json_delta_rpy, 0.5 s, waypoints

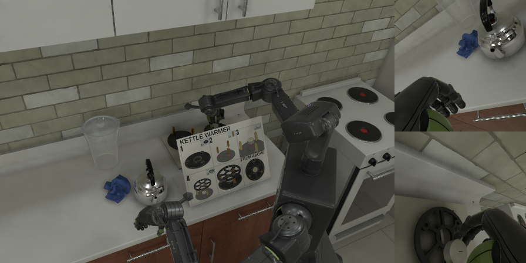R 456 -472 106, -21 -1 -98, 2 -100 0, 32, tips 15 24 124, 24 71 125, 6 71 125, -10 42 59, -22 41 53. L 491 211 131, -1 0 -100, -92 40 1, 42, tips 15 -18 124, 21 -75 126, 4 -76 125, -13 -76 122, -28 -78 109. Base. Camera 154 904 1206, 21 -75 -63, -95 -31 5

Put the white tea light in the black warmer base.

{"right": {"position": {"x": 92.0, "y": 40.6, "z": 0.0}, "rotation": {"roll": 0.3, "pitch": -0.5, "yaw": 21.6}, "grip": 0.19, "thumb": {"thumb_x": 0.8, "thumb_y": 7.6, "thumb_z": -1.1}, "index": {"index_x": -0.4, "index_y": -3.5, "index_z": -0.7}, "middle": {"middle_x": 0.0, "middle_y": -2.0, "middle_z": -0.4}, "ring": {"ring_x": -0.4, "ring_y": 0.0, "ring_z": -0.8}, "little": {"little_x": 0.5, "little_y": 0.0, "little_z": -0.4}}, "left": {"position": {"x": -0.1, "y": 0.1, "z": -0.4}, "rotation": {"roll": -0.3, "pitch": 0.0, "yaw": -0.1}, "thumb": {"thumb_x": 0.1, "thumb_y": 0.2, "thumb_z": 0.0}, "index": {"index_x": 0.0, "index_y": -0.1, "index_z": 0.0}, "little": {"little_x": 0.1, "little_y": 0.5, "little_z": -0.1}}, "base": {"forward": 0.2, "left": 0.2, "turn_left": 0.0}}
